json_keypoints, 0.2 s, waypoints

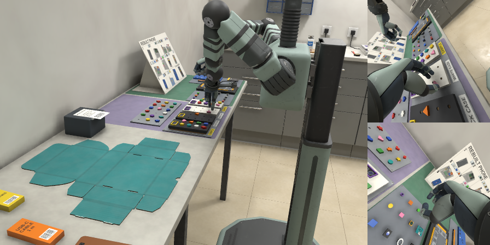R 449 -291 111, 0 1 -100, 100 1 0, 5, tips 14 26 91, 15 52 92, 5 37 62, -9 33 55. L 336 -26 48, -1 -1 -100, -34 94 0, 24, tips 12 -21 104, 20 -58 105, 5 -58 105, -8 -34 55. Base. Camera 48 1477 557, 25 -90 -36, -96 -28 4
{"right": {"points": [449.0, -292.0, 230.8, 436.3, -291.0, 110.8, 461.8, -290.9, 110.8], "thumb": [14.3, 26.3, 90.6], "index": [15.0, 52.3, 91.7], "middle": [5.3, 36.6, 62.0], "ring": [-8.6, 33.4, 55.4]}, "left": {"points": [337.5, -25.2, 168.3, 328.8, -5.1, 48.3, 343.7, -46.9, 48.4], "thumb": [12.2, -20.9, 104.5], "index": [19.8, -57.9, 105.4], "middle": [5.0, -57.9, 105.1], "ring": [-8.3, -33.7, 55.4]}, "base": [0.0, 0.0, 0.000]}

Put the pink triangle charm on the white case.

{"right": {"points": [448.9, -292.2, 230.7, 436.1, -291.1, 110.7, 461.8, -291.0, 110.7], "thumb": [14.3, 26.1, 90.4], "index": [14.9, 52.4, 91.8], "middle": [5.3, 36.6, 62.2], "ring": [-8.6, 33.4, 55.5]}, "left": {"points": [338.4, -24.0, 168.8, 326.6, -5.4, 48.8, 347.9, -44.5, 48.9], "thumb": [12.3, -21.4, 104.2], "index": [19.8, -57.5, 105.4], "middle": [5.0, -57.4, 105.1], "ring": [-8.3, -33.8, 55.3]}, "base": [0.2, 0.0, 0.000]}
